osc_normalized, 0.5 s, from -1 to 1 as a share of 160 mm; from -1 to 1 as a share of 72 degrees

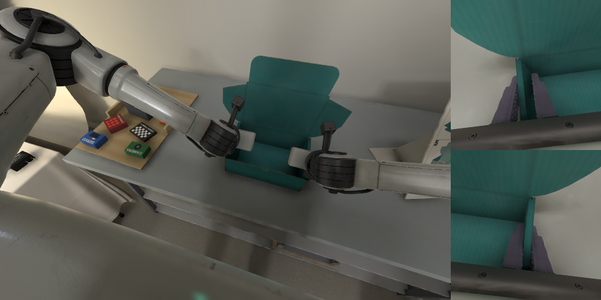R 541 -126 22, 69 0 -72, -1 -100 -1, 9. L 544 98 51, 72 -2 -69, -2 -100 1, 22. Base. Head 17 52. Camera 141 22 488, 59 18 -79, 29 -96 0

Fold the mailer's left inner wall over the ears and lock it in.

[0.000, 0.000, 0.000, 0.000, 0.000, 0.000, 1.00, 0.001, 0.001, 0.018, 0.000, 0.000, 0.000, 1.00, 0.000, 0.000, 0.000, 0.000, 0.000]
